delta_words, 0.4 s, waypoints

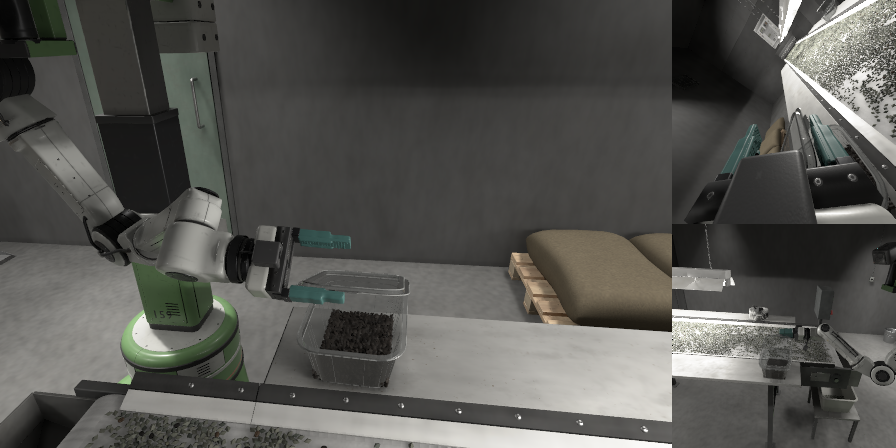R -2 296 494, 99 6 -13, -13 66 -74, 70. Camera 1406, -1 42 91, 100 2 0

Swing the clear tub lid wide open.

R right 9 up 68 away 64 tipaway 1 cw 1 tipright 2
